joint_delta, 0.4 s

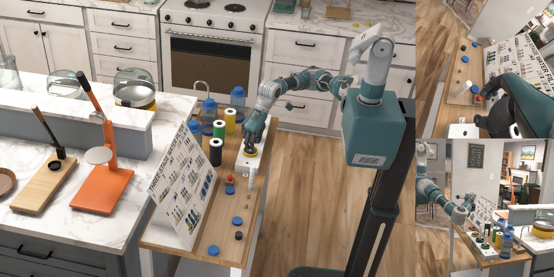R joints 42 62 -44 129 77 -66 -4, 416 -114 1047, 1 1 -100, 50 87 1, 38, tips 15 20 125, 23 73 126, 7 73 125, -10 40 66, -21 39 59. Torso joints 789. Base. Camera 415 1377 2185, 10 -79 -60, -99 -14 2

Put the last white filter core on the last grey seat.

R518368432488391460561500t500500500i500500500m500500500r500500500l500500500 B500500500
